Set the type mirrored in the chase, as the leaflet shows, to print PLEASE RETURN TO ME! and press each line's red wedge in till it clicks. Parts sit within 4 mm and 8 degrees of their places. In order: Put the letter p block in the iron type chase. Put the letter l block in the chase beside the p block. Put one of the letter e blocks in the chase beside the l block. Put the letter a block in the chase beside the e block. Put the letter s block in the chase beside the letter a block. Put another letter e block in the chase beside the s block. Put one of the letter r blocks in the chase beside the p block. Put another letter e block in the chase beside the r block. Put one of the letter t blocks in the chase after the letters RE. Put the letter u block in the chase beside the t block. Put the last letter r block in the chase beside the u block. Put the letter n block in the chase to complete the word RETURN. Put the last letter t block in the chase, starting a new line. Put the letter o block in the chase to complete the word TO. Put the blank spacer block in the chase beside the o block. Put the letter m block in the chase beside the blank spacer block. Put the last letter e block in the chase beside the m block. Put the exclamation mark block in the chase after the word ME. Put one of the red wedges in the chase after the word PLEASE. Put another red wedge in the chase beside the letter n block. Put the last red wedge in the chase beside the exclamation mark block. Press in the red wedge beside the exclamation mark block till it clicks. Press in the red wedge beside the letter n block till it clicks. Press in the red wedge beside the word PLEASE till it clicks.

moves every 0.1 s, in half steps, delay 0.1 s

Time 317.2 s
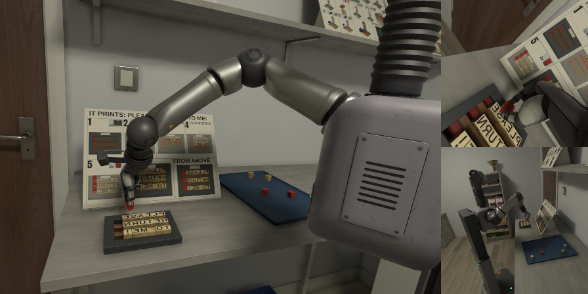C514 R447579406508599485456517588007t513525604i513553606m506538553r492536547e517493410

R476510482
R492506493499506502500
hold
hold
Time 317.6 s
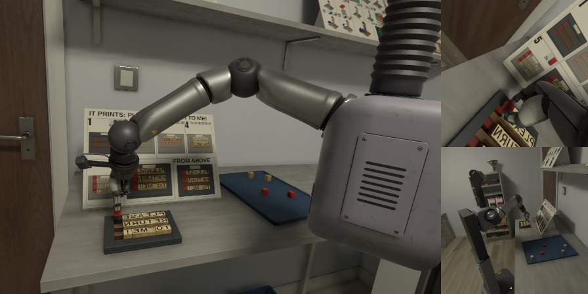C514 R444581404507598483462518591007t513525604i513553606m506538553r492536547e514496407

R501498498502500501500
R501498498
hold
hold
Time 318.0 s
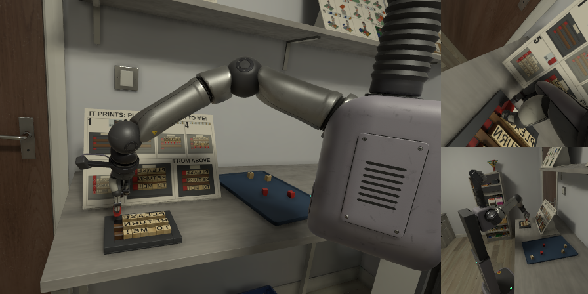C514 R444581404506599484462517591007t513525604i513553606m506538553r492536547e514496407

hold
hold
R502498501
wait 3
R501506498500502496500
